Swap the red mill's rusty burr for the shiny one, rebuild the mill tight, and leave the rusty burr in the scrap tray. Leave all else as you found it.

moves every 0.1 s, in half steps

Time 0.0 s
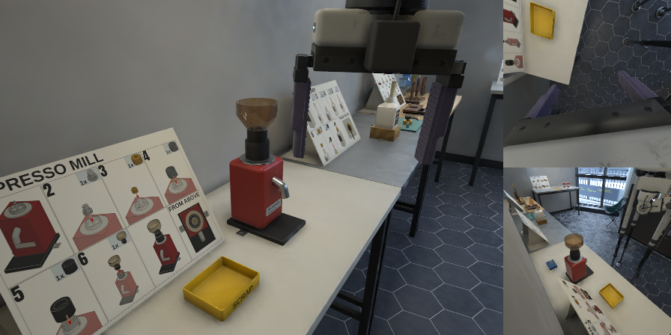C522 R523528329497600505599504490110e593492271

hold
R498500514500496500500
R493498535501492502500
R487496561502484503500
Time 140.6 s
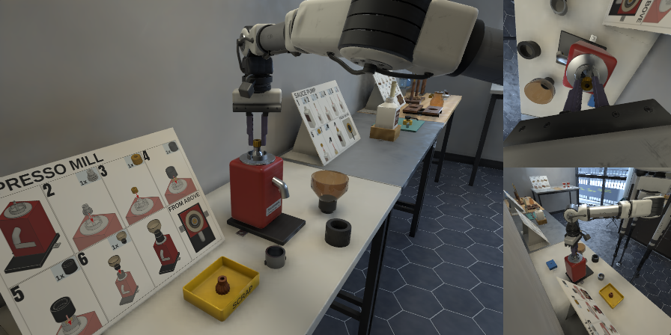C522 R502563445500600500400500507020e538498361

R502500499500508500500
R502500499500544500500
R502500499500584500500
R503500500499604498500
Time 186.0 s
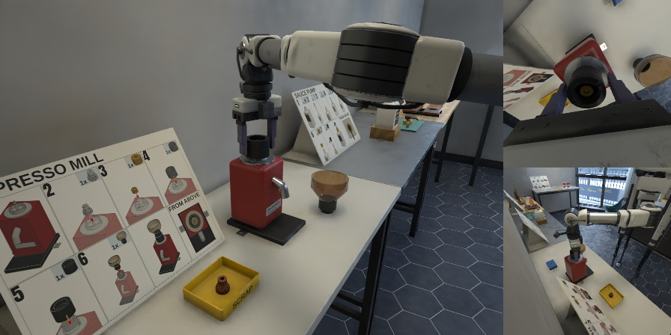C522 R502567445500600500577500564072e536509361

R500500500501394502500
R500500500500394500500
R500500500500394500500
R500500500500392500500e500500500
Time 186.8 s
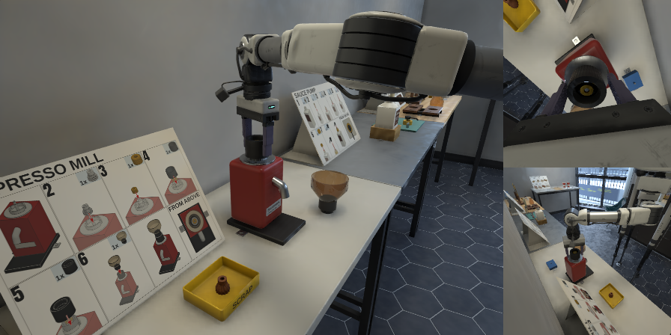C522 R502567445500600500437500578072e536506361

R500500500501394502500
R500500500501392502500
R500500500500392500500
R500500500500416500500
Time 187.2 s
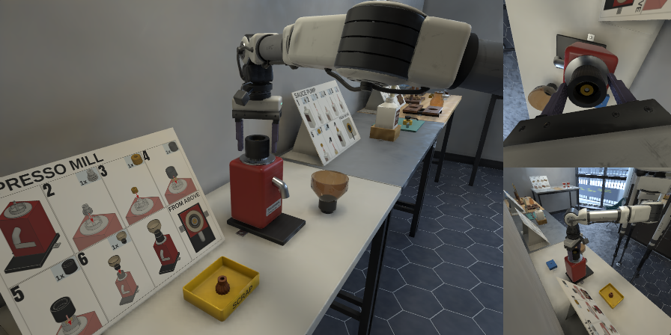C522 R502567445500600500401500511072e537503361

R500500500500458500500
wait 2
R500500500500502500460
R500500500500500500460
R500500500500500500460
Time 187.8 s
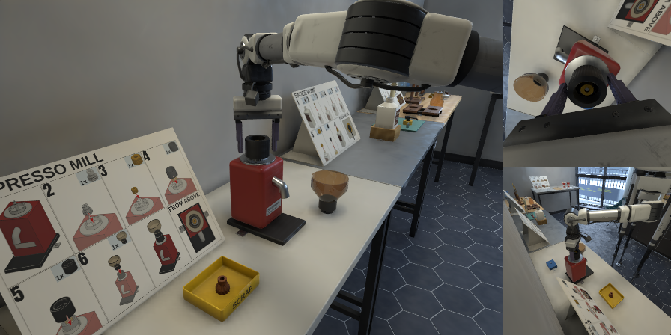C522 R502567445500600500400500492072e537503361

hold
hold
R500500500500500500460
R500500500500508500490
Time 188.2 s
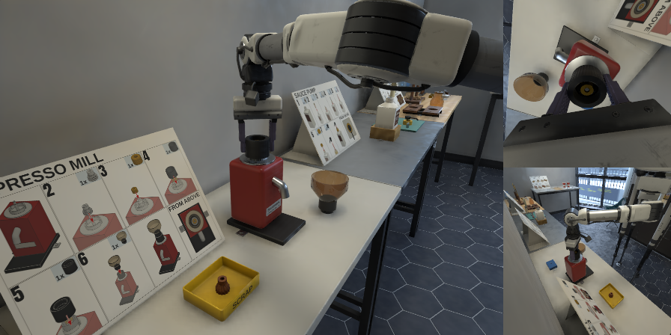C522 R502567445500600500400500493059e537503361

R500500500500544500490
R500500500500582500490
R500500500500602500500
R500500500500606500500
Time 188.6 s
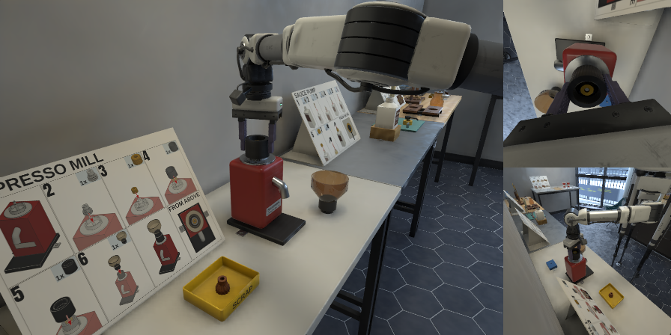C522 R502567445500600500409500541059e537504361

R500500500499608498500
R500500500499608498500
R500500500499606498500
R500500500499606498500
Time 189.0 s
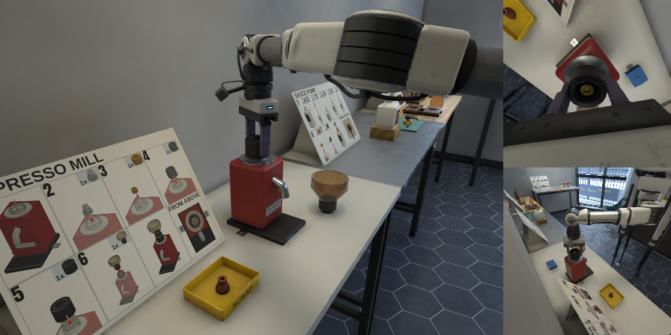C522 R502567444500600500464499593059e536506360

R500500500499606498500
R500500500499608498500
R498500501497608500500
R500500503497606500500
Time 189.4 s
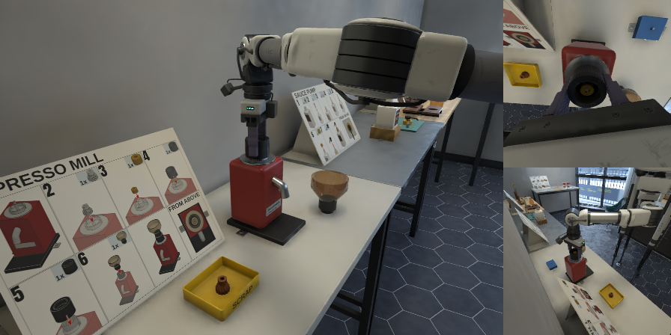C522 R502567444500600501531499595059e536508360

R500500503497606500500
R500500503497608500500
R500500503498608501500
R500500503500608500500
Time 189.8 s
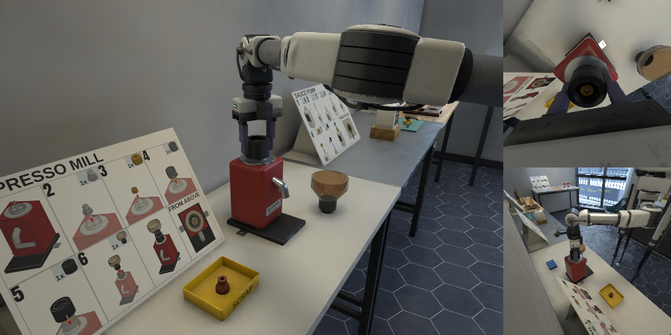C522 R502567444500600500593500537059e536509360

R500500503500606500500
R500500503500606500500
R501500504500608500500
R501500504500608500500
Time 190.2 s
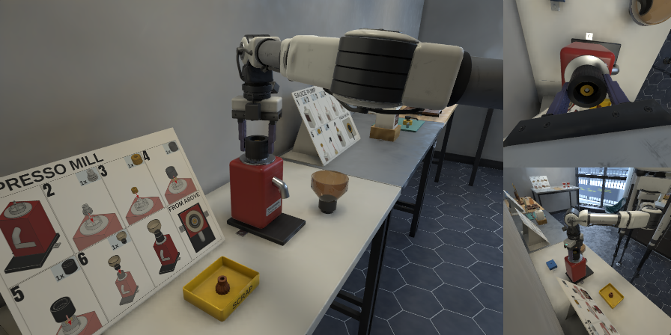C522 R502567444500600500596500471059e535511360

R502500503500608500500
R502500503500608500500
R502500503499606498500
R502500503499606498500
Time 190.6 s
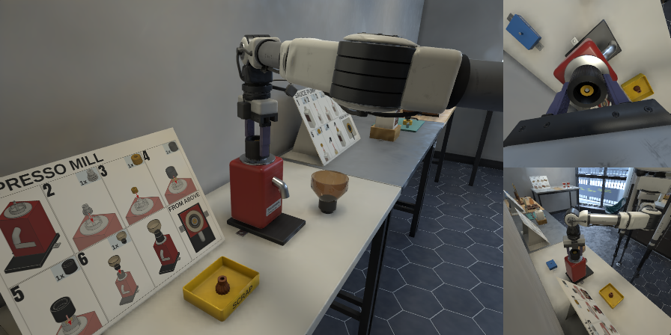C522 R501567444500600501539500408059e535512360

R502500503499608498500
R501500502497608500500
R501500502497608500500
R501500502497600500500
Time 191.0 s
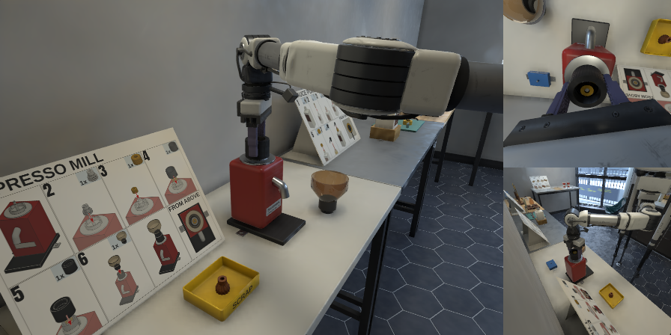C522 R501567444500600501471501404059e535513360

R503500500498564501500
hold
R501500502498504501500
hold
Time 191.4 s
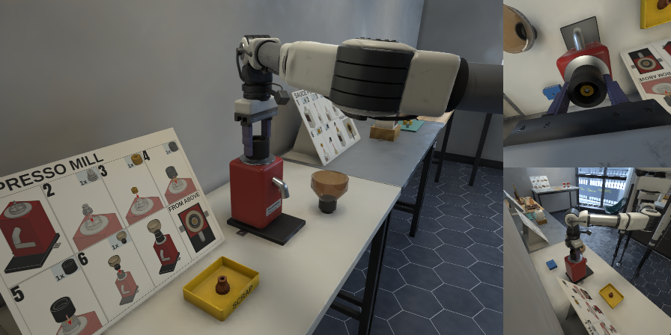C522 R501567444500600501438501422059e535513360

hold
R503500500498500501513
hold
hold
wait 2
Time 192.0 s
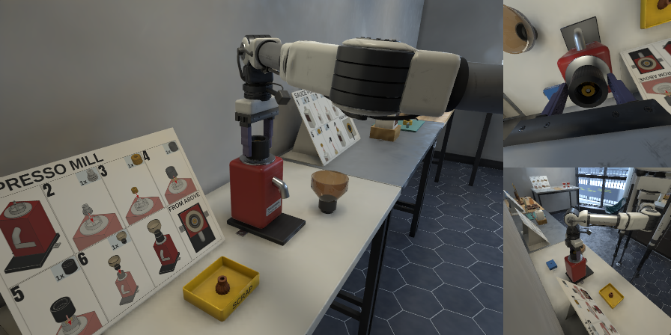C522 R502567445500600500437500422072e535513360

hold
R498500501500492500500
R500500500500456500500
R500500500500416500500
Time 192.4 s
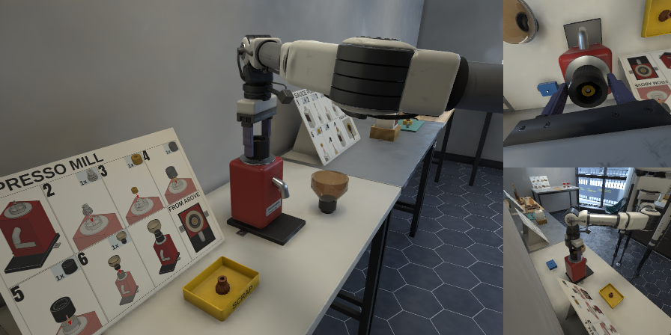C522 R502567445500600500448500415072e535512360

R500500500500398500500e500502503
R500498500500394500500
R500500500501392502500
R500500500501392502500
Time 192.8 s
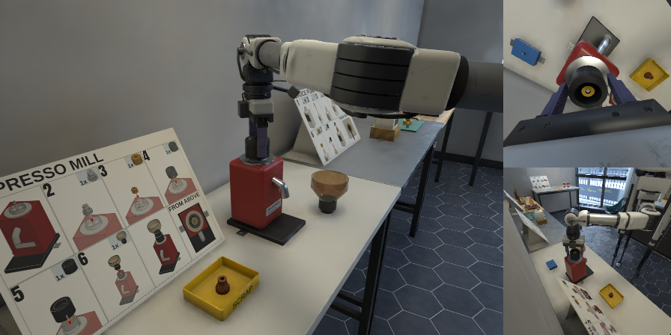C522 R502567445500600500531500405072e535512360

R500500500500394500500
R499500498500394500500
R499500498501394502500
R500500500501392502500
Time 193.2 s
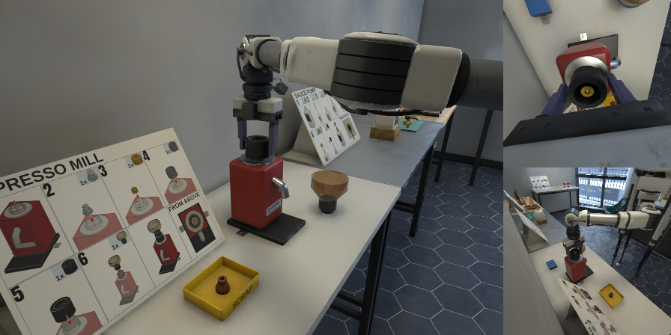C522 R502567444500600500589500454072e535511360

R500500500500392500500
R500500500500394500500
R500500500500394500500
R500500500501394502500
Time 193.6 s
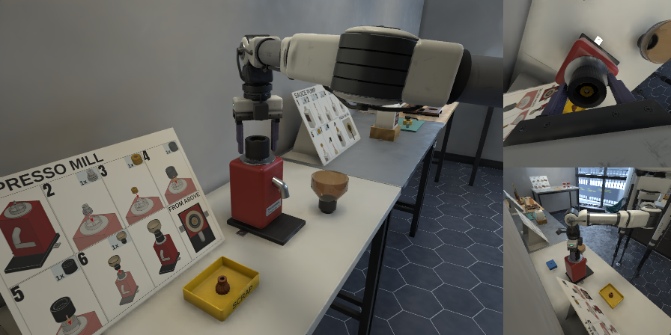C522 R502567445500600500596500530072e536510360

R500500500501392502500
R500500500500392500500
R500500500500394500500e500502503
R500500500501394502500
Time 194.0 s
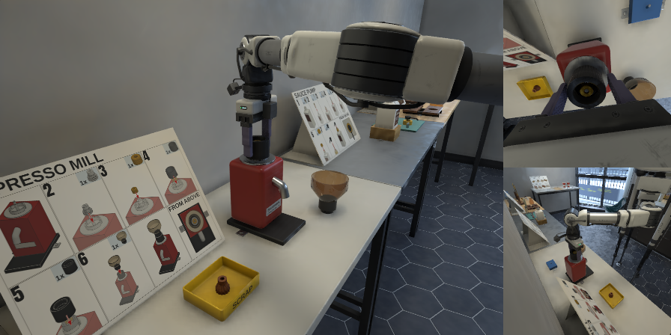C522 R502567445500600500555500583072e536509361

R500500500501394502500
R500498500500394500500
R500500500500392500500
R500502500500392500500
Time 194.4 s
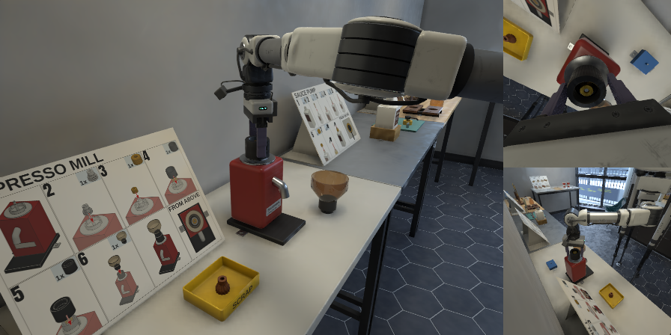C522 R502567445500600500471500596072e536507360

R500500500500394500500
R500498500500394500500
R500500500500394500500
R500500500500392500500
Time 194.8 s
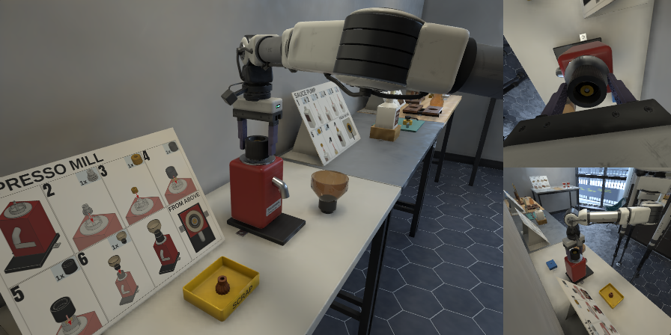C522 R502567445500600500418500557072e536505361

R500500500498392501500
R500500500498400501500
R500500500500438500500
R500500500500476500500
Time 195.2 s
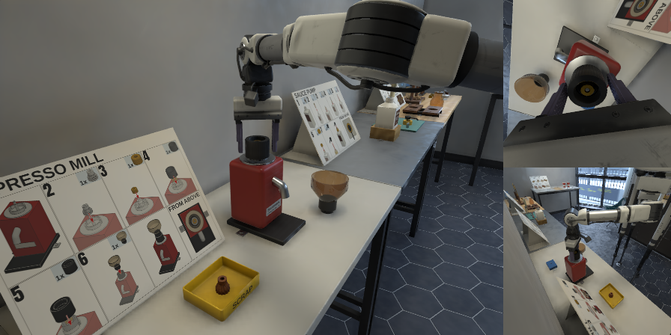C522 R502567445500600500400500493072e537503361

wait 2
R500500500500502500460
R500500500500500500460
R500500500500500500460
hold
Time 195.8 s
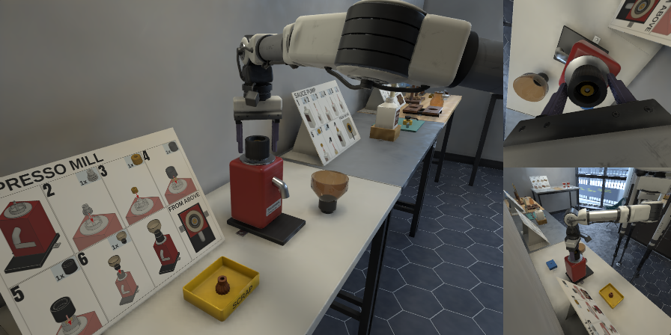C522 R502567445500600500400500492068e537503361

R500500500500500500460
R500500500500500500490
R500500500500508500490
R500500500500544500490
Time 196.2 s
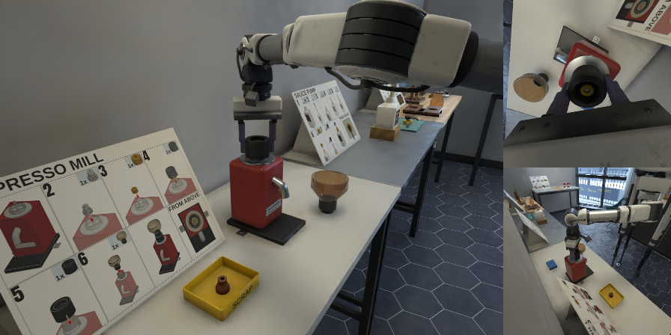C522 R502567445500600500400500494059e537503361

R500500500500582500500
R500500500502602499500
R500500500502606499500
R500500500499608498500
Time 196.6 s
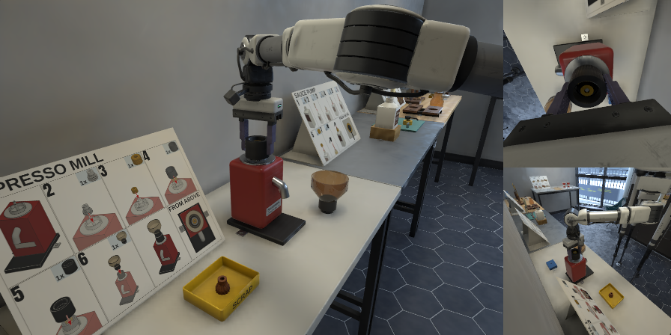C522 R502567445500600500418500558059e536505361

R500500500499608498500
R500500500499606498500
R500500500499606498500
R500500500499606498500
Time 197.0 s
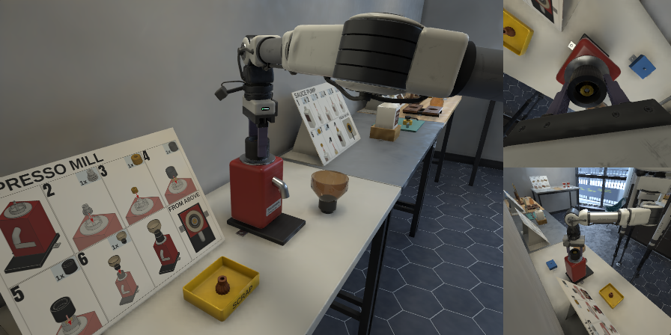C522 R502567444499600501482499598059e536507360

R498500501499608498500
R498500501499608498500
R498500501497606500500
R500500503497606500500
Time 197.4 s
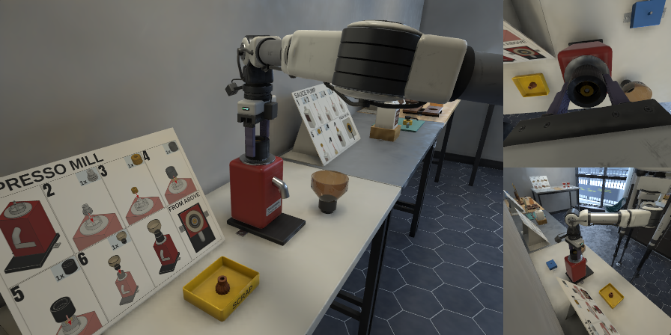C522 R502567444500600501549499587059e536509360

R500500503497608500500
R500500503497608500500
R500500503498606501500
R500500503498606501500
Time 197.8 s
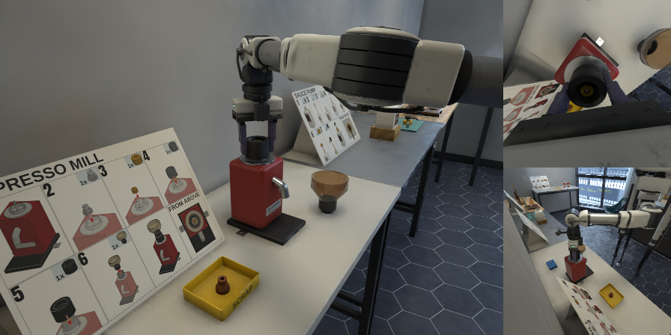C522 R502567444500600501598500519059e536510360

R500500503498608501500
R501500504498608501500
R501500504500608500500
R502500503500608500500
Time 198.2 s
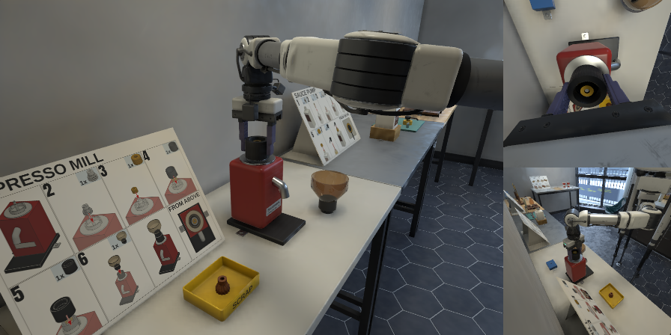C522 R501567444500600500583500444059e535511360

R502500503500608500500
R502500503500606500500
R502500503500606500500
R502500503499608498500
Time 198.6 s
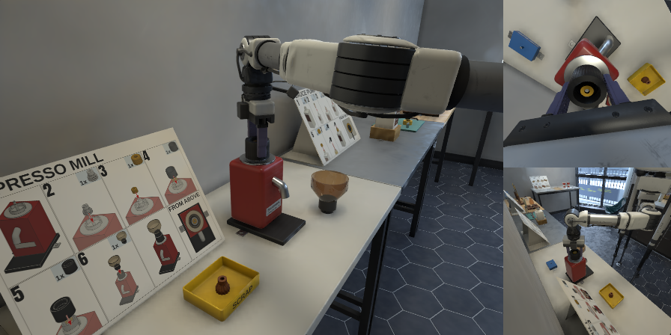C522 R501568444500600500520500402059e535512360

R502500503499608498500
R504500502499608498500
R503500500497600500500
R503500500497564500500
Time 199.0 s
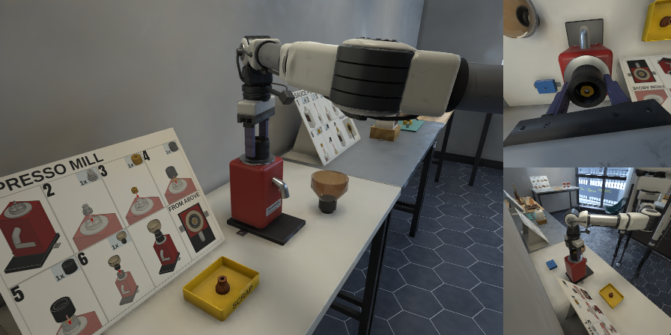C522 R501568444500600501454501411059e535513360

hold
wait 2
R503500500498500501513
hold
hold
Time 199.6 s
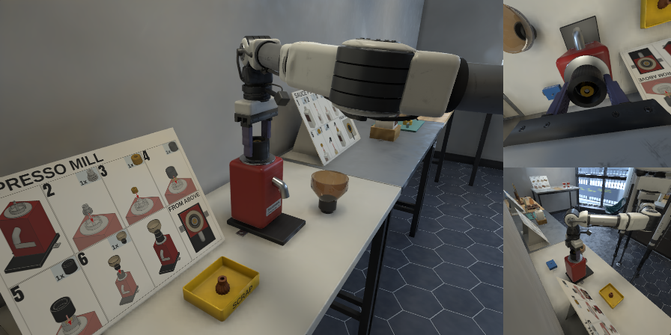C522 R501568444500600501438500422059e535513360

hold
hold
hold
R500500500500476500500
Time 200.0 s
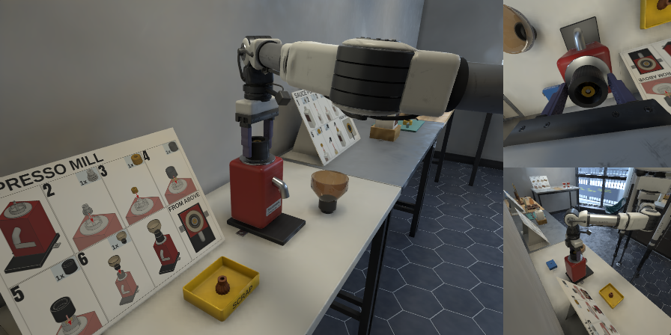C522 R502568445500600500438500422072e535513360

R500500500500436500500
R500500500500406500500e500504503
R500500500500394500500
R500500500501392502500
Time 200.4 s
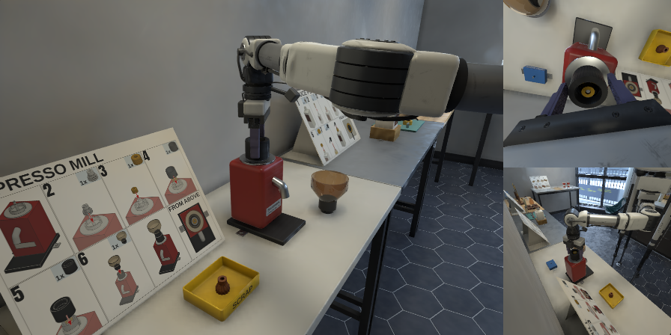C522 R502568445500600500492500400072e535513360

R500500500501392502500
R500500500500394500500
R498500501500394500500
R498500501501394502500
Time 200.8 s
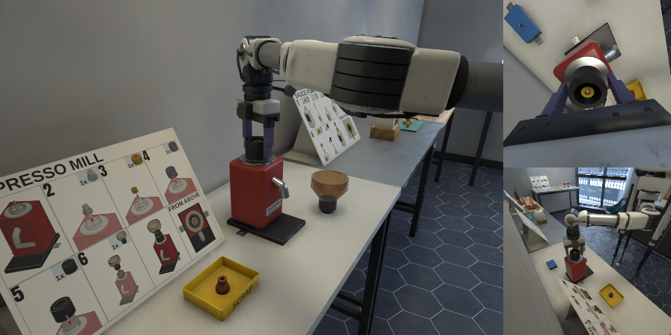C522 R502568445500600500564499423072e535512361

R500500500501392502500
R500500497500392500500
R500500500500394500500
R500498500501394502500
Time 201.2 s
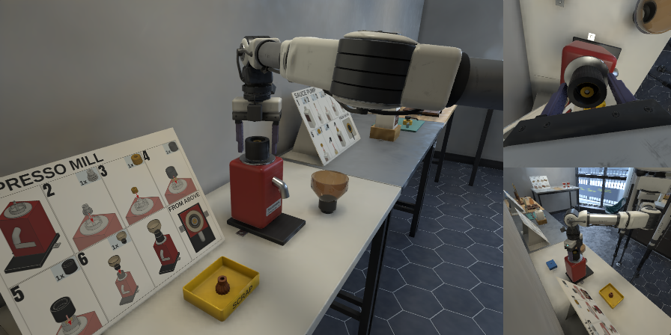C522 R502568445500600500600500491072e536511361

R500498500501394502500
R500500500501392502500
R500502500500392500500
R500500500500394500500
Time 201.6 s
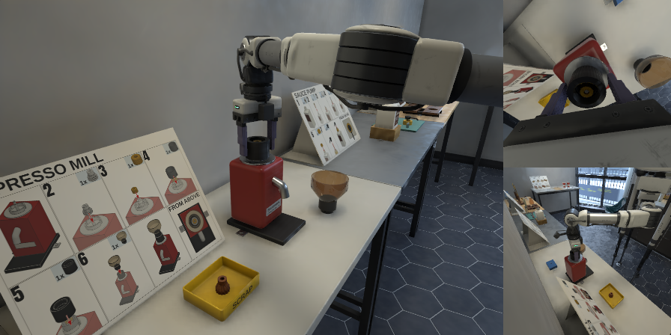C522 R502568445500600500577500564072e536509360

R500500500500394500500
R500500500501394502500
R500500500501392502500
R500500500500392500500e502496499
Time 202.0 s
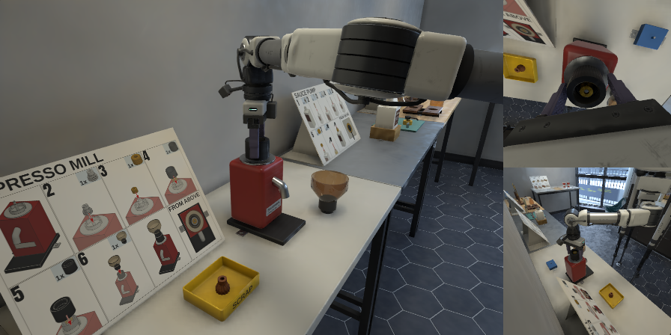C522 R502568445500600500510500600072e536507360

R500500500500394500500
R500500500500394500500
R500498500500394500500
R500500500500394500500
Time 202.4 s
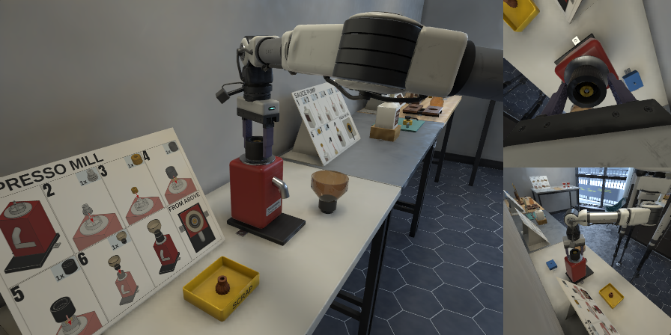C522 R502567445500600500437500578072e536506361

R500500500500392500500
R500500500498392501500
R500500500498394501500e503492500
R500500500501418502500
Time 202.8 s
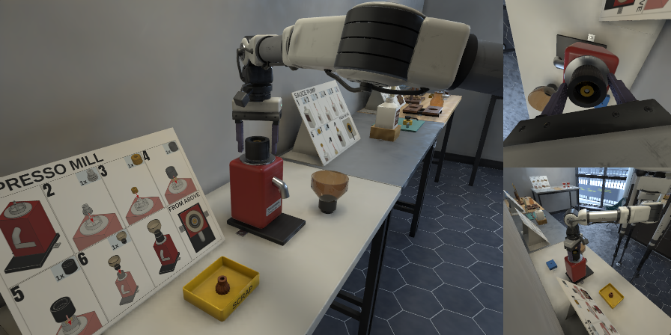C522 R502567445500600500401500511072e537504361

R500500500500458500500
R500500500500488500500
hold
hold
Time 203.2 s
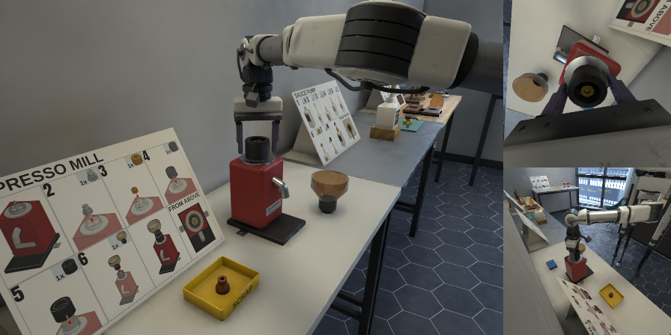C522 R502568445500600500400500492072e537503361

R500500500500500500460
R500500500500500500460
R500500500500500500460
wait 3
R500500500500500500460
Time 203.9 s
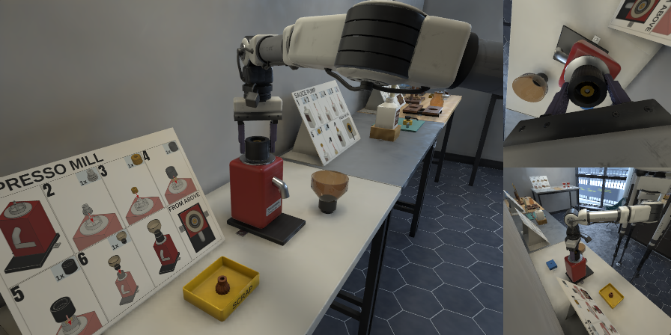C522 R502568445500600500400500492060e537503361

R500500500500500500460
R500500500500500500490
R500500500500500500490
R500500500500524500490
R500500500500564500500
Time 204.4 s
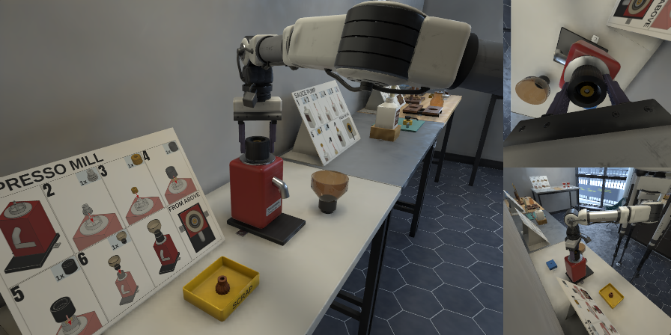C522 R502568445500600500400500498059e537503361

R500500500499592498500
R500500500499600498500
R500500500499602498500
R500500500499604498500
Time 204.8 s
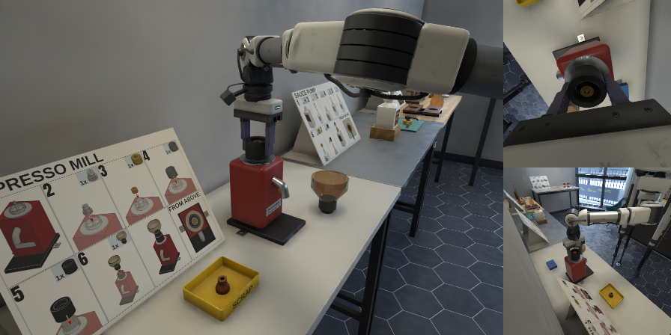C522 R502568445500600500422499563059e536505360

R500500500499604498500
R500500500499604498500
R500500500499602498500
R500500500497602500500
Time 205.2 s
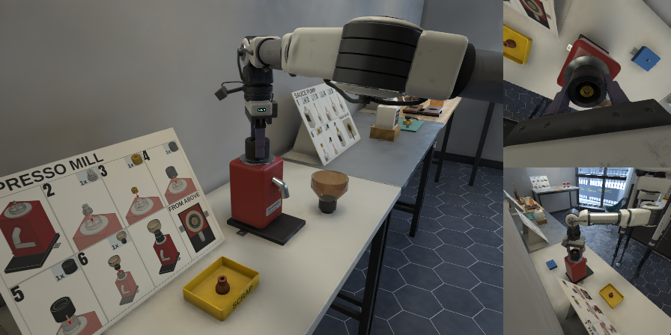C522 R502568444500600501496499600059e536507360

R500500500497604500500
R498500501497604500500
R498500501497604500500
R500500503497602500500
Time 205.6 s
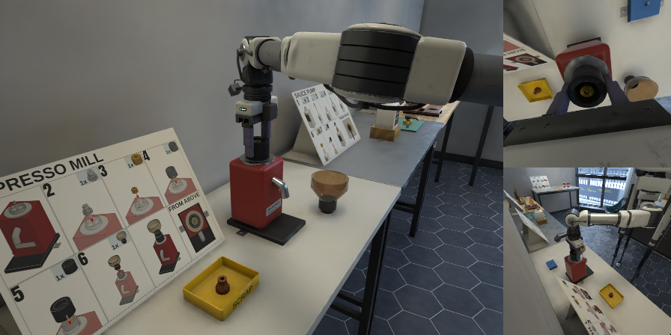C522 R502568444500600501566499576059e536509360

R500500503497602500500
R500500503498604501500
R500500503498604501500
R500500503498604501500
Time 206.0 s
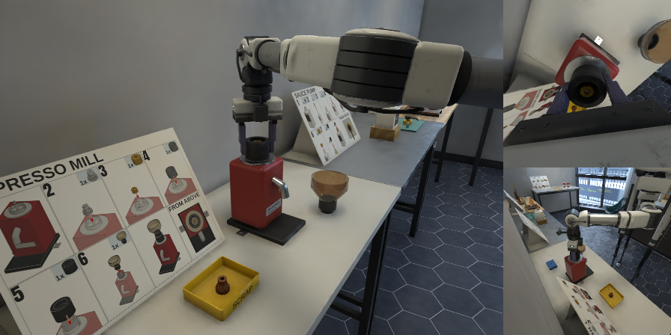C522 R502568444500600500598499520059e536510360

R500500503500604500500
R500500503500604500500
R501500504500582500500
R501500502498546501500
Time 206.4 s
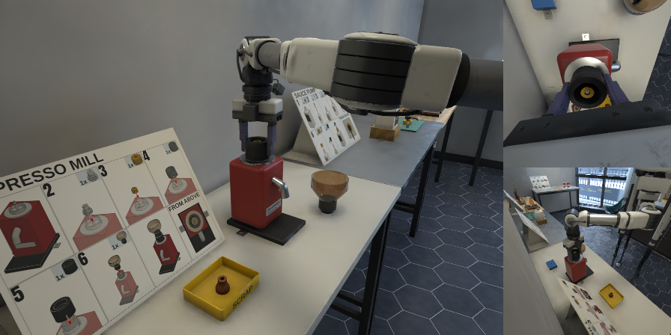C522 R502568445500600500589500455059e535511360

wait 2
R500500500500508500540
R500500500500508500540
R500500500500506500540
R499500498500506500540
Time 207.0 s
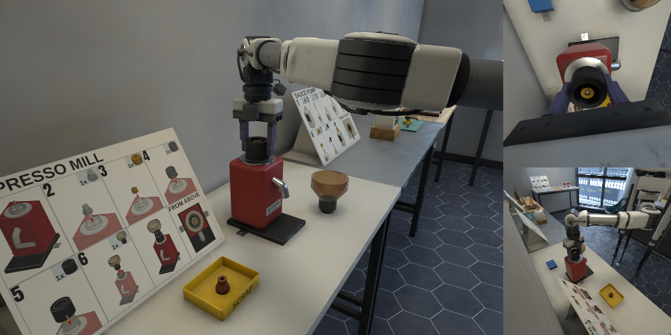C522 R502568445500600500587500451060e535511360

R499500498500506500540
R500500500500504500535
hold
hold
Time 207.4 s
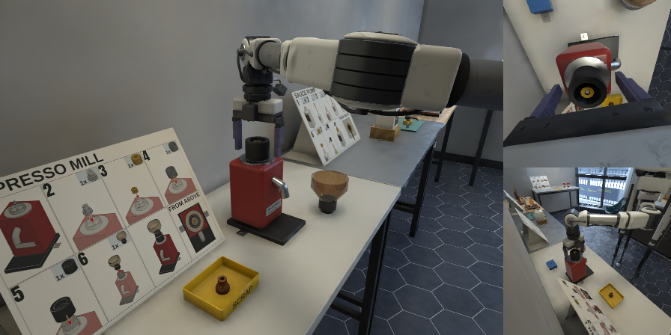C522 R502568445500600500586500448099e535511360

hold
hold
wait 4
R500478500
R500454500
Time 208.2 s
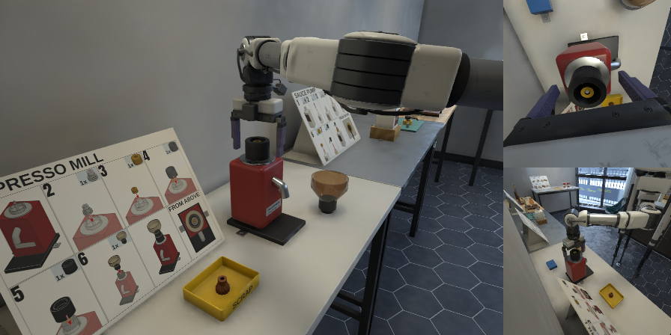C522 R502568445500600500586500448110e536510360

R500434500503494500500
R506432501504486502500
R527446508505476504500
R553468516508468504500e500488483
